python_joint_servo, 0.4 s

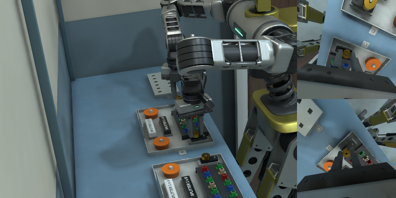R joints 82 55 -100 137 -105 83 -157, 288 -175 63, 0 0 -100, -87 50 0, 24. L joints 107 19 -126 127 -95 56 -157, 287 65 46, 0 -1 -100, 99 14 0, 25. Torso joints 440. Base. Camera 579 1427 897, -10 -88 -46, -98 16 -10
right.servo_j([1.434, 0.959, -1.740, 2.387, -1.830, 1.440, -2.737])
right.gripper.move(0.024)
left.servo_j([1.870, 0.325, -2.203, 2.214, -1.652, 0.971, -2.746])
left.gripper.move(0.025)
torso.move(0.440)
base.move(0.000, 0.000, 0.000)

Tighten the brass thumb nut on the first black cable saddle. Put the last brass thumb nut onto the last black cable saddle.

right.servo_j([1.421, 0.957, -1.750, 2.381, -1.851, 1.431, -2.736])
right.gripper.move(0.016)
left.servo_j([1.871, 0.325, -2.204, 2.217, -1.653, 0.972, -2.740])
left.gripper.move(0.016)
